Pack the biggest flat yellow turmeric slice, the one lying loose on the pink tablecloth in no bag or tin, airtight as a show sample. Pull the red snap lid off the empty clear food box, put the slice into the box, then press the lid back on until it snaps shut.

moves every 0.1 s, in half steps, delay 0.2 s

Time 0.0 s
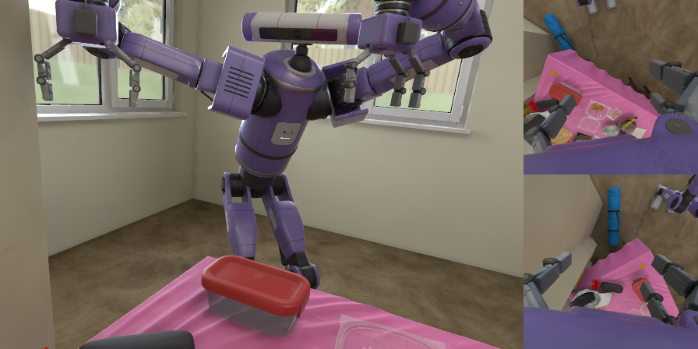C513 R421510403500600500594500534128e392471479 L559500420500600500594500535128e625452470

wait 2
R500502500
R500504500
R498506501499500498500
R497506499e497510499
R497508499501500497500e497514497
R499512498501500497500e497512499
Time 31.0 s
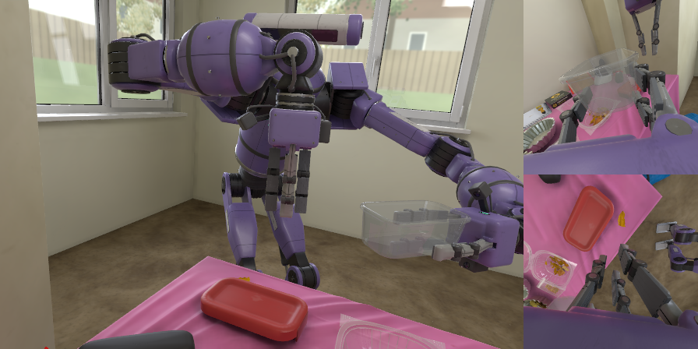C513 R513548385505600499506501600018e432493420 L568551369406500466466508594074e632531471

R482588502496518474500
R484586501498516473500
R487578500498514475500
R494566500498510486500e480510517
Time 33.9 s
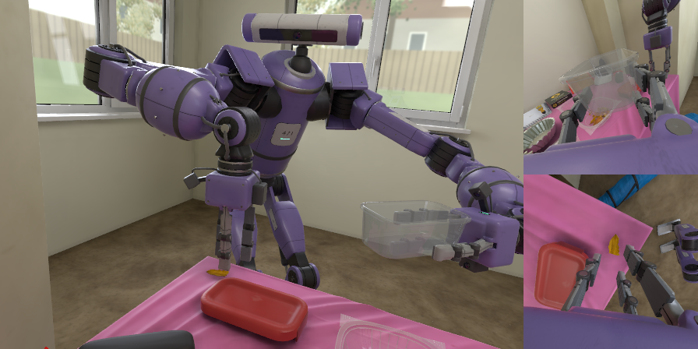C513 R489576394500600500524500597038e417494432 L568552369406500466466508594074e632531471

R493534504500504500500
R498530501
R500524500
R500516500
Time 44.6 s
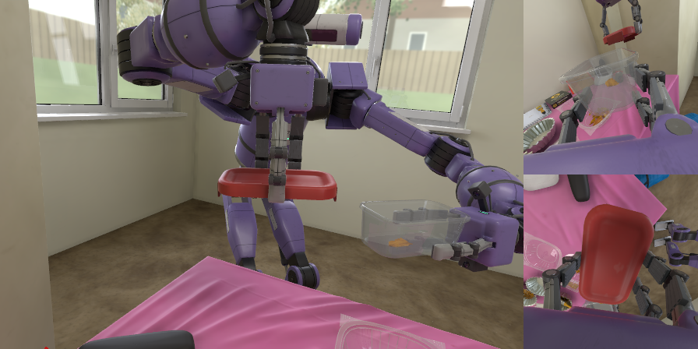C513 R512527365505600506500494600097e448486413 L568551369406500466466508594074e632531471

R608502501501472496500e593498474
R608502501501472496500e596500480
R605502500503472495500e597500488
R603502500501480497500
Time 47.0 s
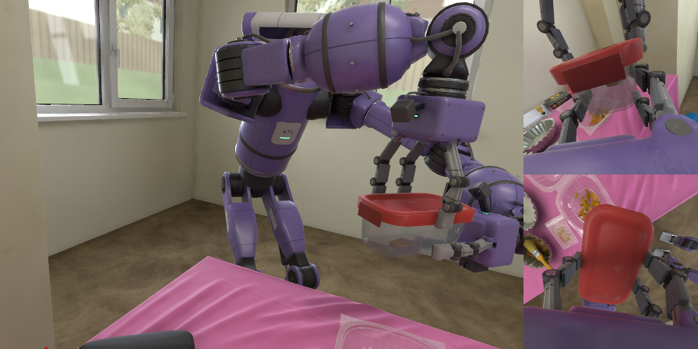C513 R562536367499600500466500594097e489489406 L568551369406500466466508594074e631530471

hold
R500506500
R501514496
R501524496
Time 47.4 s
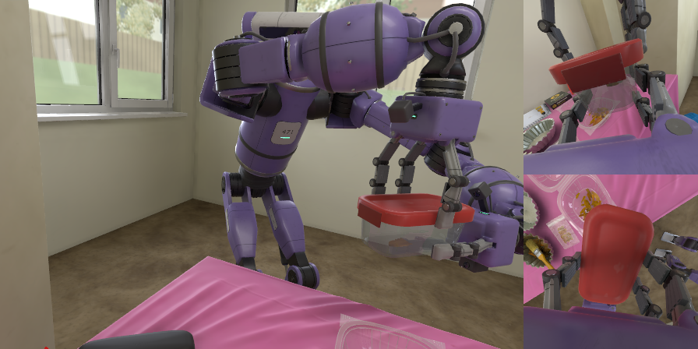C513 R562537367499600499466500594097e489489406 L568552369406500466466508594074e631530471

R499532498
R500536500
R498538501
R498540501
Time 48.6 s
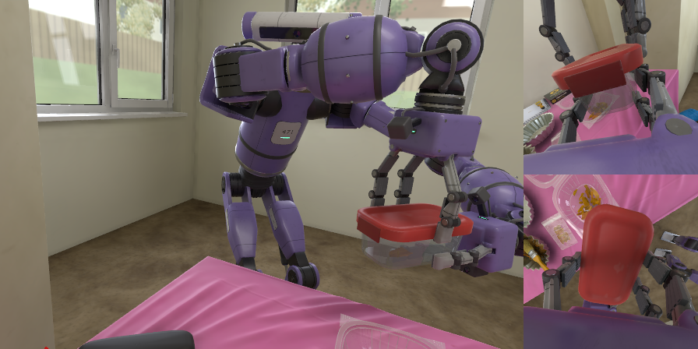C513 R562539367498600500466499594097e490490406 L568553369406502465466508594074e631530472

R502498499
hold
L498504501501500502538
hold
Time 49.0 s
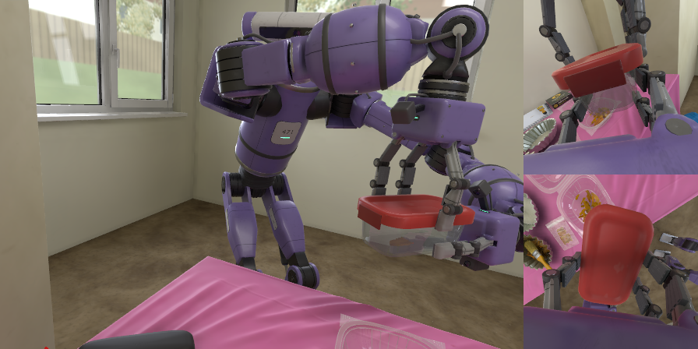C513 R562537367497600500466499594096e490490407 L568551369406501465466508594074e631530472

hold
hold
hold
L501502502
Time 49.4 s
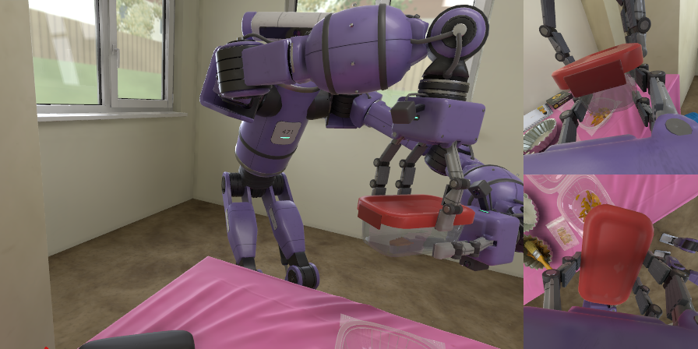C513 R562537367497600500466499594096e490489406 L568551369406500465466509593076e631530471

R498500501
hold
R497500499
R488500495
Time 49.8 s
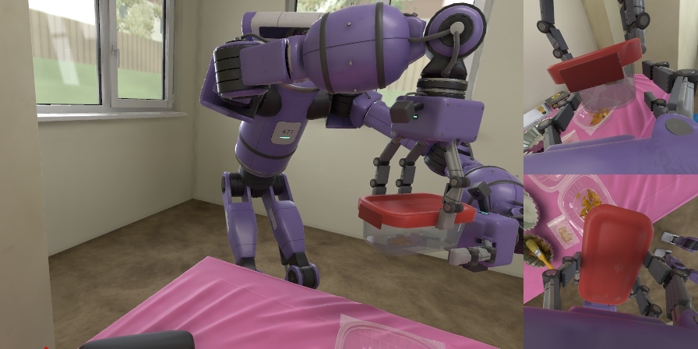C513 R562537367499600500466500594096e489490406 L568551369406500465466508594112e631531472

R474498492
R457498484
R443496480e453494498
R428496479e437492501
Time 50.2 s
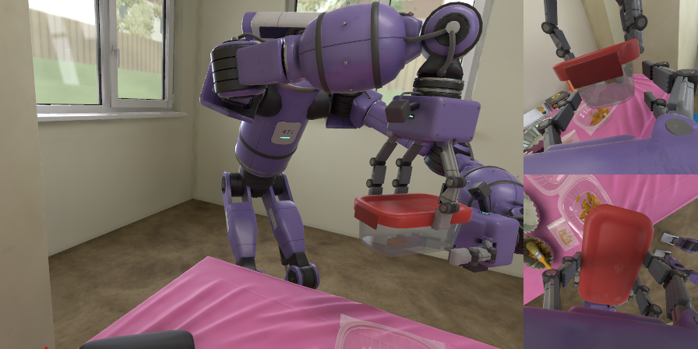C513 R558536365499600500466500594096e485490406 L568551369406500465466508594112e631531472

R416496481500502500500
R408496488503514501500
R409498498503524501500
R413498505501530502500
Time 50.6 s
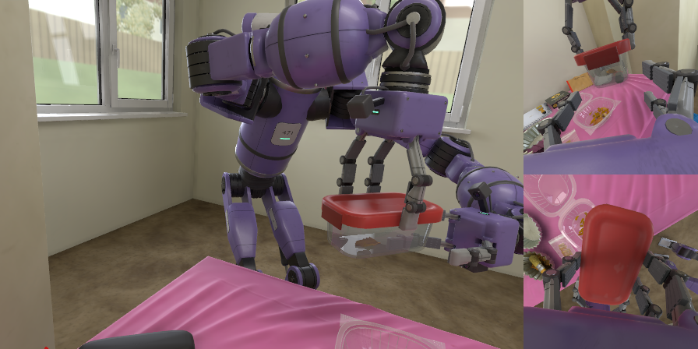C513 R541536361499600499468500595096e470489407 L568551369406500465466508594112e632531472

R415500510501534502500
R414504513503536501500e421496523
R416510512503536501500e424492526
R422524512503536501500
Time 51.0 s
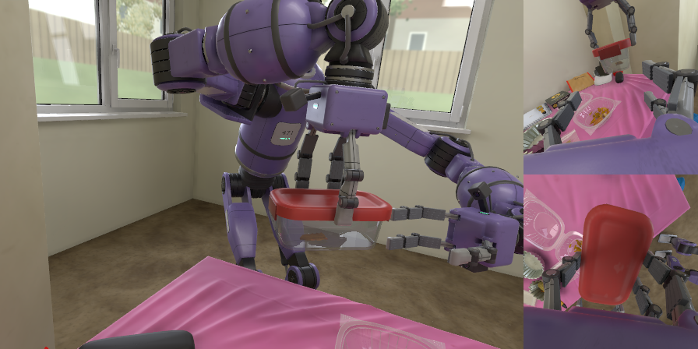C513 R522536362498600500491500600096e453489411 L568551369406500466466508594112e632531472

R432540509503536501500
R448560508503536501500
R466574505502534499500
R482582504500532500500
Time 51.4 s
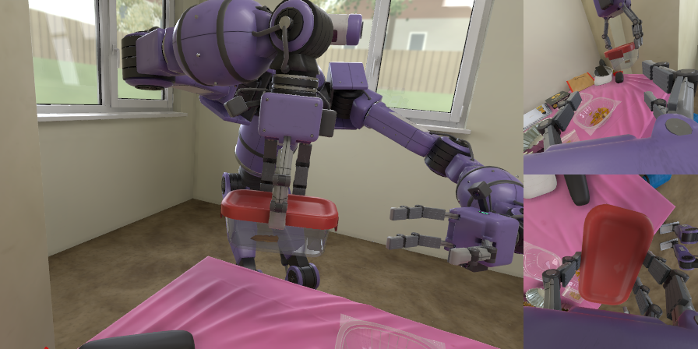C513 R506543365498600502519498598096e440490416 L568551369406500465466508594112e632531472

R494584502501530502500
R498580501501518502500
R500574500500506500500e502522499
R500558500
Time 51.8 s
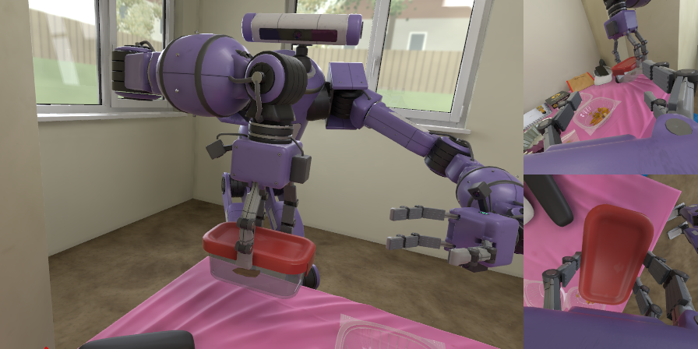C513 R503561366498600503541498591096e438498416 L568551369406500465466508594112e632531472

R500542500
R500524500
hold
hold
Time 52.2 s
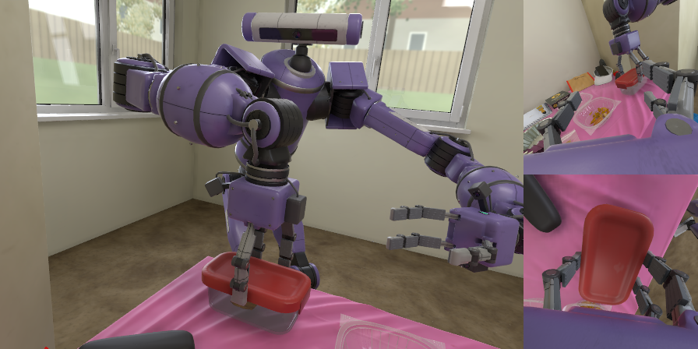C513 R503572365498600503542498591097e439501416 L568551369406500465466508594112e631531472

hold
R500502500500500500521
hold
hold
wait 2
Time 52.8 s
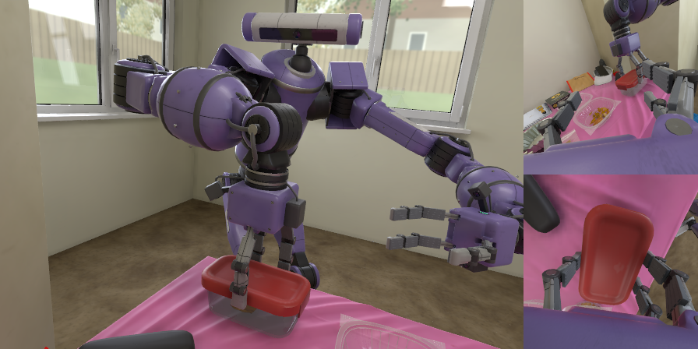C513 R503573365498600503542498591099e439501416 L568551369406500465466508594112e631531472

hold
R500490500
R500472500
R500450500
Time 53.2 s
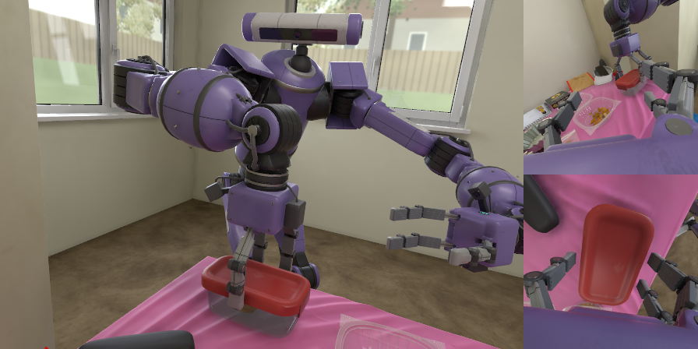C513 R503573366498600503542498591118e438500416 L568551369406500465466508594112e631531472

R500436500
R500428500
R500424500
R500426500
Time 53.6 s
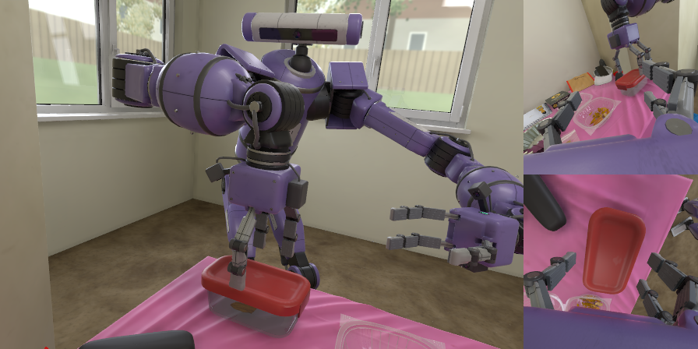C513 R503559366498600503542498591118e438496417 L568551369406500465466508594112e631531472

R500436500e504474499
R500458500e504478499
R500482500
hold
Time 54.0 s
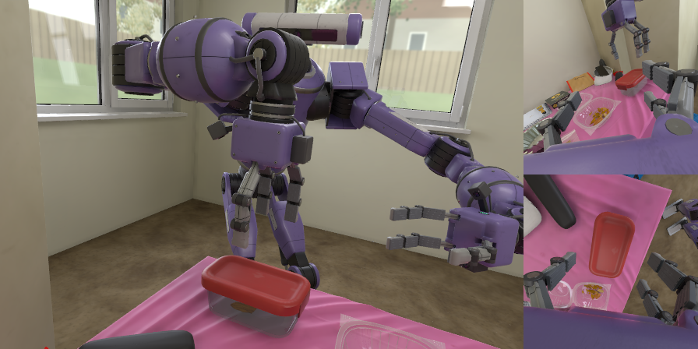C513 R503546366499600503542498591118e438490417 L568552369406500466466508594112e632531472

hold
hold
hold
hold
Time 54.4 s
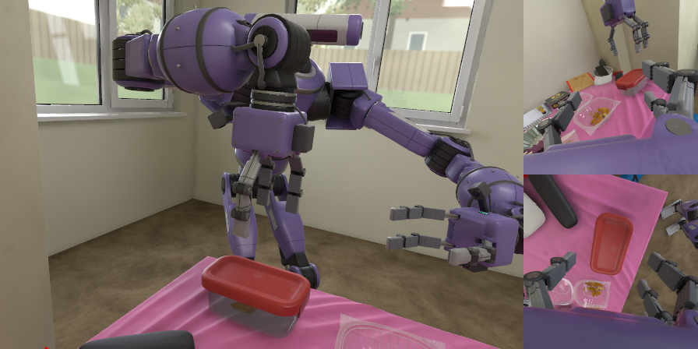C513 R503545366498600503542498591118e438490417 L568551369406500465466508594112e632531472

hold
hold
hold
hold
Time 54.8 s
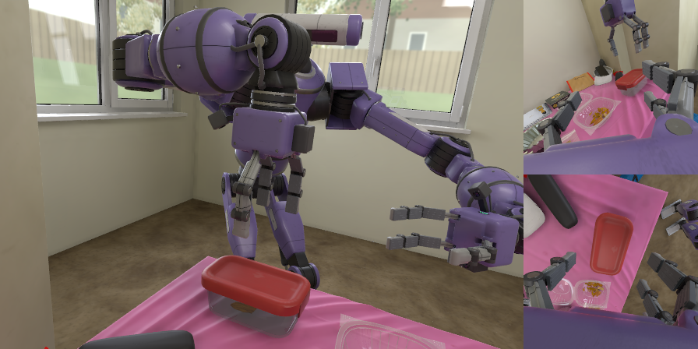C513 R503545366498600503542498591118e438490417 L568551369406500465466508594112e632531472

hold
hold
hold
hold
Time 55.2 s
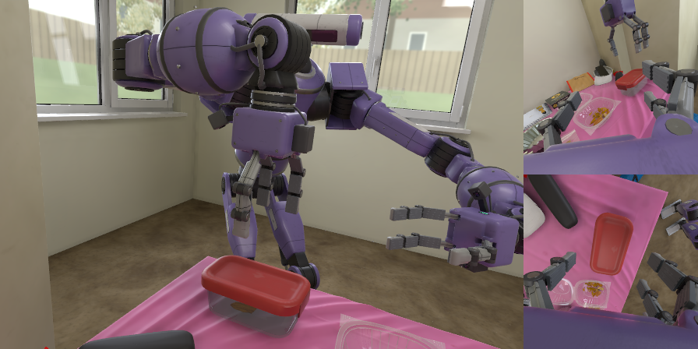C513 R503545366498600503542498591118e438490417 L568551369406500465466508594112e632531472

done
